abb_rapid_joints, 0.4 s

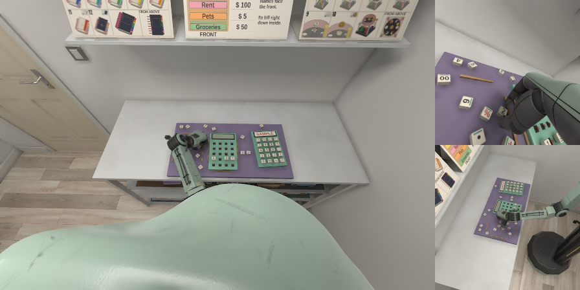R joints -43 14 81 -37 -75 64, 571 297 888, 7 -3 -100, 95 -31 8, 16, tips 20 31 149, 20 81 151, 8 52 90, -14 49 80. Torso joints 788. Base. Camera 97 22 1754, 50 16 -85, 31 -95 0
MoveAbsJ [-42.5,13.7,81.2,-36.7,-74.8,63.9], vmax, fine, tool0;
g_MoveTo 16.4;
Set_thumb [19.5,31.4,148.9];
Set_index [20.5,81.5,150.6];
Set_middle [7.7,52.4,89.6];
Set_ring [-13.6,48.7,80.1];
Set_torso [788.2];
Set_base [0.0,0.0,0.0];

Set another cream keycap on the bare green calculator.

MoveAbsJ [-42.3,13.8,79.0,-37.1,-72.8,65.2], vmax, fine, tool0;
g_MoveTo 4.7;
Set_thumb [19.5,37.4,148.9];
Set_index [21.5,72.7,150.7];
Set_middle [7.6,52.5,90.1];
Set_ring [-13.6,48.7,80.2];
